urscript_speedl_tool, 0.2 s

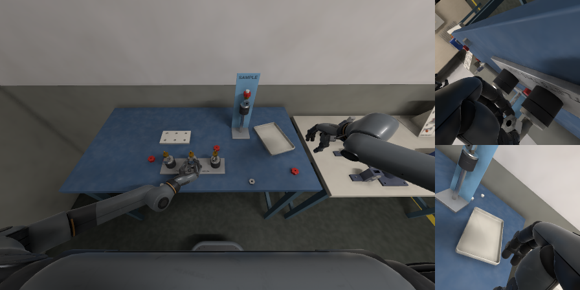R 400 474 376, -1 100 0, 0 0 100, 43, tips 16 17 123, 26 77 124, 6 76 124, -13 40 67. L -129 604 369, 1 -1 100, -95 -32 0, 17, tips 18 -32 122, 25 -68 125, 6 -62 123, -13 -42 57. Base. Head 0 52. Camera 697, 0 79 62, 100 0 0

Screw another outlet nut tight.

speedl(in_tool([0.000, 0.000, 0.000, 0.00, 0.00, 0.00]), a=5) # right
rq_move(141) # right
set_thumb([0.000, 0.000, 0.000]) # right
set_index([0.000, 0.000, 0.000]) # right
set_middle([0.000, 0.000, 0.000]) # right
set_ring([0.000, 0.000, 0.000]) # right
speedl(in_tool([0.000, 0.000, 0.000, -0.02, 0.00, 0.23]), a=5) # left
rq_move(249) # left
set_thumb([0.000, 0.000, 0.000]) # left
set_index([0.000, 0.000, 0.000]) # left
set_middle([0.000, 0.000, 0.000]) # left
set_ring([0.000, 0.000, 0.000]) # left
set_base([0.000, 0.000, 0.00])
set_head([0.00, 0.00])
